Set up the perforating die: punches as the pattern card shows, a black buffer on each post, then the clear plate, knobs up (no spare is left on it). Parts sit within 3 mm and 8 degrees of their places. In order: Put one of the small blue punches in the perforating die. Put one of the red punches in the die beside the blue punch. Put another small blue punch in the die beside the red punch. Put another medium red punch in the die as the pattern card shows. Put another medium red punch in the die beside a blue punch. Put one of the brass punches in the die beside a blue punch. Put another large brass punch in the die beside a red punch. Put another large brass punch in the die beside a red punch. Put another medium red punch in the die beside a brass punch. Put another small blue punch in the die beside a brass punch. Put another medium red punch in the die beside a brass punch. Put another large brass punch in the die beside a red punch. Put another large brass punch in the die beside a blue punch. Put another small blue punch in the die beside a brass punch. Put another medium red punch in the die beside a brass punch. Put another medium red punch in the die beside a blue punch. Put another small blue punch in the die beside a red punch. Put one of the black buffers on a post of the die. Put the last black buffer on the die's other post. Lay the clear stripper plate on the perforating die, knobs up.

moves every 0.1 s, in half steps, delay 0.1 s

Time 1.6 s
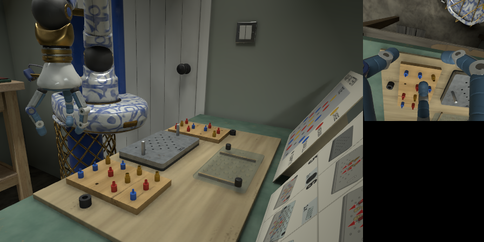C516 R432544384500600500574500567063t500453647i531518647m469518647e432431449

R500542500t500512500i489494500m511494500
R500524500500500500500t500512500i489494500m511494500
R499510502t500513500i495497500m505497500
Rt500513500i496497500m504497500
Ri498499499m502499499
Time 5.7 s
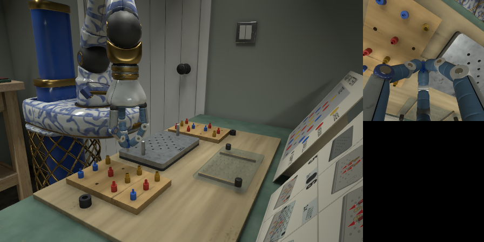C516 R470549385500600500549500587007t500488646i510505646m490505646e447432441

R530510579
R520524556
R511532531
R505526513
R500516504
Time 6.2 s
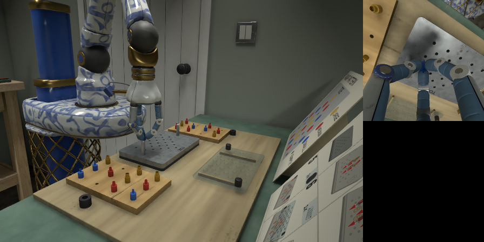C516 R476553402500600500549500587007t500488646i510505646m490505646e447429448

R500506500
hold
R500500500
hold
hold
R500504500
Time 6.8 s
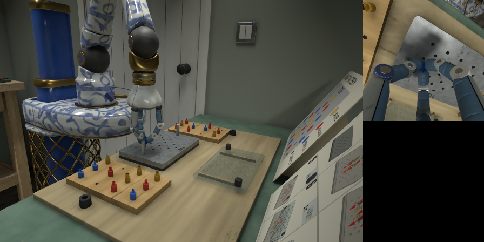C516 R477555403500600500549500587007t500488646i510505646m490505646e449430447

R499510502
R499512502
R500510500
R501510498
R500510500
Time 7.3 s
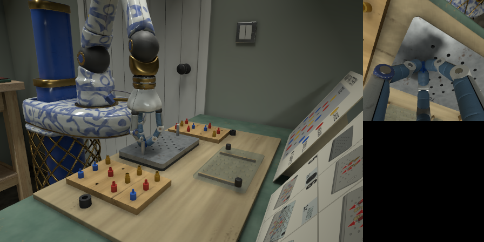C516 R477557403500600500549500587007t500488646i510505646m490505646e450431446

R500510500
R500510500t500506497i491496495m508495495
Rt500501499i498499499m502499499
Rt500499500i501500500m499500500
Rt500499500i501500500m499501500
Rt500498500i502501500m499501500
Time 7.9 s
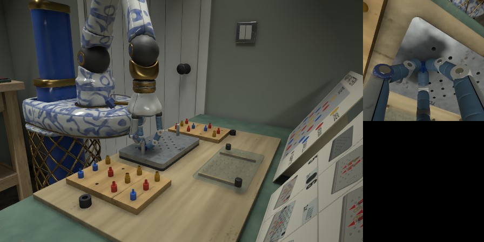C516 R477560403500600500549500587010t500487646i511506647m489506647e451432444

Rm499501500
hold
hold
Ri501501500m499501500
Rt500499500
Ri501501500m499501500
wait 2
R500478500
R499454497500498500500t500497501i502501500m498501500e482482529
R492436484500494500500
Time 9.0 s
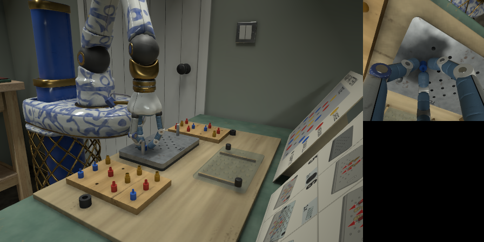C516 R477558403500600500549500587015t500484646i514508647m487508647e450431445

R485430464500490500500i502501500m498501500
R473454435500486500500
R462482413501486503500
R458498401501486503500
R456504400500486500500
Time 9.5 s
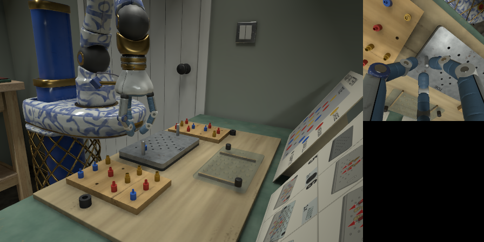C516 R471545390500600500541500591020t500482647i516509647m485509647e445429445

R461524415498486499500
R470546431498486499500
R484552459498486499500
R493546484498488499500
R498526499498492499500
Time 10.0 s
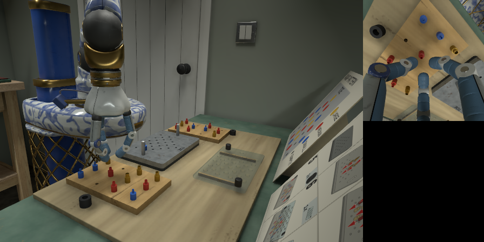C516 R462553369500600501528499596020t500482647i516509647m484509647e446438429

R500508500
R500500500
hold
R500502500
R500510500
R501518503t500504500i497499500m502498500
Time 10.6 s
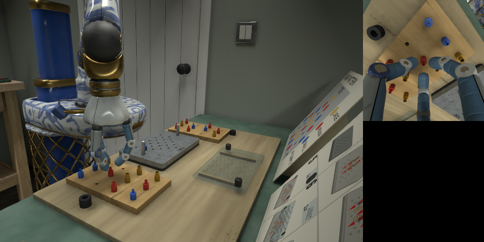C516 R462556369500600500525500597020t500482647i516509647m484509647e447439427

R501522503t500506500i495497500m504497500
R500522500t500506500m504497500
Rt500506500i495497500m505498500
R500504500t500506500i495497500m505498500
Rt500502499i498499499m502499499
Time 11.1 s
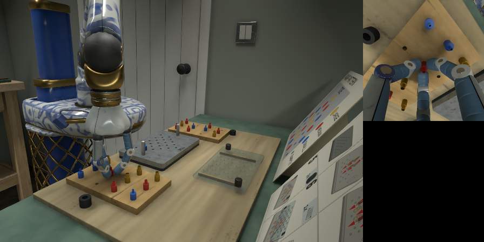C516 R462561369500600500525500597010t500488647i511507647m488507647e448441425

R499496502t500505497i493496496m507496496
R499478502t500509494i488493492m512493492e503492514
R503456503t500511494i486492491m514492491
R510436517
R521426534
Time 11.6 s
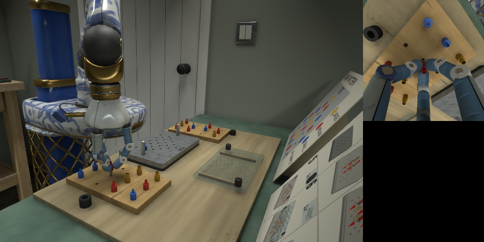C516 R462556369500600500525500597007t500490646i510506646m489506646e447439428

R533442561
R547468582
R554488591
R553500593
R550514589
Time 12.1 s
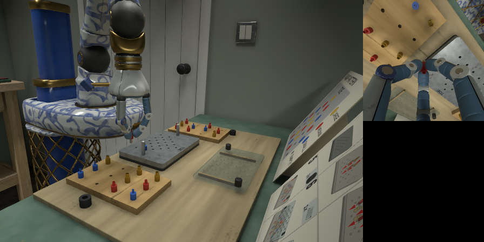C516 R472544387501600499525500597006t500490646i510506646m490506646e445430443

R547528582502500501500
R530542553
R514550525
R503538508
R501518503
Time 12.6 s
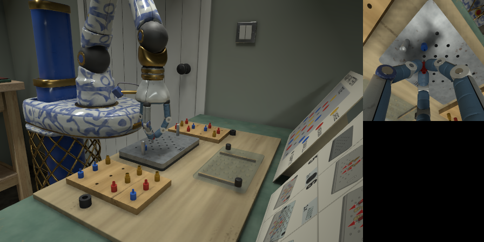C516 R482553404500600500525500597006t500490646i510506646m490506646e449430448

R500506500
hold
hold
hold
R500500500
R500504500
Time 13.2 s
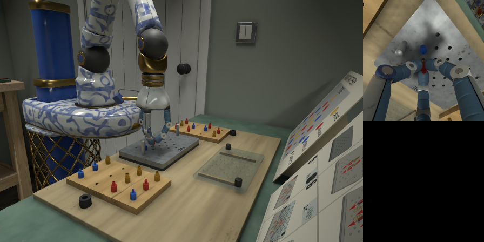C516 R482556404500600500525500597006t500490646i510506646m490506646e450431446

R500508500
R498510499
R498510499
R500510500
R500510500
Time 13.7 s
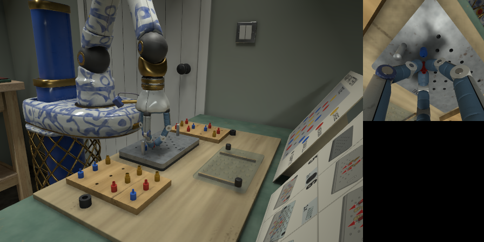C516 R482558404500600500525500597006t500490646i510506646m490506646e451432445

R501510498t500507497i491495495m508495495
Rt500502499i498499499m502499499
Rt500499500i501500500m499500500
Rt500498500i501501500m499501500
Rt500498500i502501500m499501500
Rt500498500m498501500
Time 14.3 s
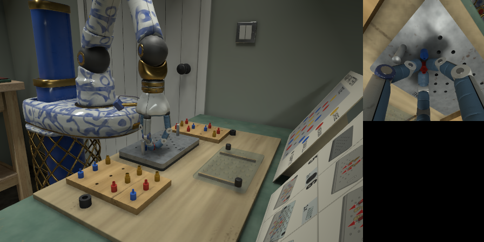C516 R482560404500600500525500597011t500487647i512507647m488507647e452433444

Rt500498500i502501500
Rt500498500
hold
Rt500498500
hold
Rm501500500
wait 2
R500482500
R498462499t500496500i502501500m498501500
R489442491500504500500t500497500
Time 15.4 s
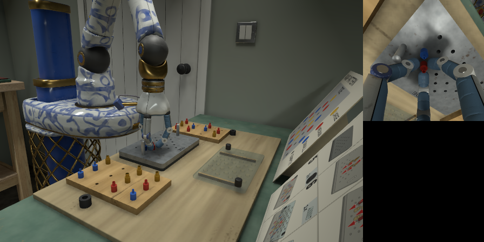C516 R482558404500600500525500597015t500484647i514508647m487508647e452432445

R476434479500510500500e467478528
R458450459500512500500
R441474444500512500500m499500500
R430490433502512501500
R428498434501512503500
